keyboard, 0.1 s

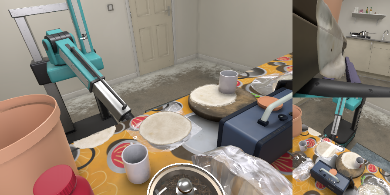R -341 586 580, -79 -12 -60, -60 0 80, 25. Camera 1246, -6 50 87, 99 12 0

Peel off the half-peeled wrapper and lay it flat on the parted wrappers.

> x7
